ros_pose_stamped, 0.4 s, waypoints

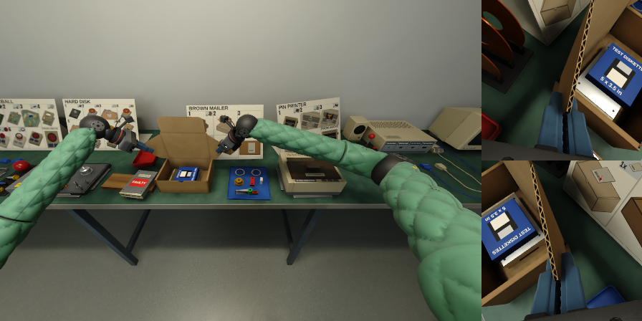R 769 101 161, 29 60 -75, 90 -44 0, 2. L 770 421 161, 32 -59 -74, -88 -47 0, 2. Base. Head 0 40. Camera 148 4 626, 76 0 -65, 0 -100 0
right_pose: {position: {x: 0.7688, y: 0.1012, z: 0.1613}, orientation: {x: -0.792, y: -0.496, z: -0.303, w: 0.188}}
right_gripper: {position: 0.0021}
left_pose: {position: {x: 0.7695, y: 0.4206, z: 0.1611}, orientation: {x: 0.799, y: -0.480, z: 0.311, w: 0.185}}
left_gripper: {position: 0.0021}
base: {forward: 0.0000, left: 0.0000, turn_left: 0.000}
head: {pan: -0.002, tilt: 0.698}

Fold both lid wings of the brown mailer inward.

right_pose: {position: {x: 0.7509, y: 0.1154, z: 0.1596}, orientation: {x: -0.865, y: -0.353, z: -0.330, w: 0.132}}
right_gripper: {position: 0.0000}
left_pose: {position: {x: 0.7524, y: 0.4073, z: 0.1610}, orientation: {x: 0.870, y: -0.336, z: 0.336, w: 0.128}}
left_gripper: {position: 0.0000}
base: {forward: -0.0001, left: 0.0000, turn_left: 0.000}
